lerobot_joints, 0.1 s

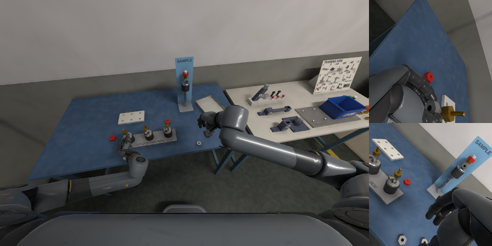R joints 26 60 -49 139 28 -72 54, 462 -99 213, 0 1 -100, 93 37 0, 43, tips 17 17 123, 26 77 124, 6 76 124, -13 40 67. L joints 17 57 -77 101 -30 -90 -112, 488 336 92, 98 17 -1, 15 -83 54, 19, tips 18 -29 123, 25 -63 124, 6 -66 124, -14 -43 56. Torso joints 799. Base. Head 0 52. Camera 124 -1 697, 62 0 -79, 0 -100 0
{"right_j1.pos": 25.7, "right_j2.pos": 60.4, "right_j3.pos": -49.4, "right_j4.pos": 138.5, "right_j5.pos": 28.2, "right_j6.pos": -71.8, "right_j7.pos": 54.0, "right_grip.pos": 44, "right_thumb_x.pos": 16.5, "right_thumb_y.pos": 17.3, "right_thumb_z.pos": 123.4, "right_index_x.pos": 26.3, "right_index_y.pos": 76.6, "right_index_z.pos": 124.3, "right_middle_x.pos": 5.6, "right_middle_y.pos": 76.2, "right_middle_z.pos": 124.4, "right_ring_x.pos": -13.1, "right_ring_y.pos": 40.1, "right_ring_z.pos": 66.7, "left_j1.pos": 16.5, "left_j2.pos": 57.1, "left_j3.pos": -77.0, "left_j4.pos": 101.2, "left_j5.pos": -29.8, "left_j6.pos": -90.3, "left_j7.pos": -112.0, "left_grip.pos": 19, "left_thumb_x.pos": 17.5, "left_thumb_y.pos": -29.2, "left_thumb_z.pos": 123.0, "left_index_x.pos": 25.0, "left_index_y.pos": -63.1, "left_index_z.pos": 123.8, "left_middle_x.pos": 5.6, "left_middle_y.pos": -65.5, "left_middle_z.pos": 123.9, "left_ring_x.pos": -13.6, "left_ring_y.pos": -43.2, "left_ring_z.pos": 56.1, "t1.pos": 799.5, "forward.pos": 0.0, "left.pos": 0.0, "turn_left.pos": 0.0, "pan.pos": 0.0, "tilt.pos": 51.9}

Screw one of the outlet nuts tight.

{"right_j1.pos": 25.8, "right_j2.pos": 60.3, "right_j3.pos": -49.5, "right_j4.pos": 138.4, "right_j5.pos": 28.3, "right_j6.pos": -71.8, "right_j7.pos": 54.0, "right_grip.pos": 45, "right_thumb_x.pos": 16.8, "right_thumb_y.pos": 16.7, "right_thumb_z.pos": 123.6, "right_index_x.pos": 26.2, "right_index_y.pos": 76.6, "right_index_z.pos": 124.2, "right_middle_x.pos": 5.6, "right_middle_y.pos": 76.3, "right_middle_z.pos": 124.4, "right_ring_x.pos": -13.2, "right_ring_y.pos": 40.1, "right_ring_z.pos": 66.2, "left_j1.pos": 19.6, "left_j2.pos": 52.3, "left_j3.pos": -81.6, "left_j4.pos": 93.1, "left_j5.pos": -33.5, "left_j6.pos": -99.2, "left_j7.pos": -122.8, "left_grip.pos": 4, "left_thumb_x.pos": 17.7, "left_thumb_y.pos": -41.2, "left_thumb_z.pos": 118.9, "left_index_x.pos": 25.0, "left_index_y.pos": -57.9, "left_index_z.pos": 122.3, "left_middle_x.pos": 5.6, "left_middle_y.pos": -60.2, "left_middle_z.pos": 122.0, "left_ring_x.pos": -13.4, "left_ring_y.pos": -43.3, "left_ring_z.pos": 56.1, "t1.pos": 799.4, "forward.pos": 0.0, "left.pos": 0.1, "turn_left.pos": 0.0, "pan.pos": 0.0, "tilt.pos": 51.9}
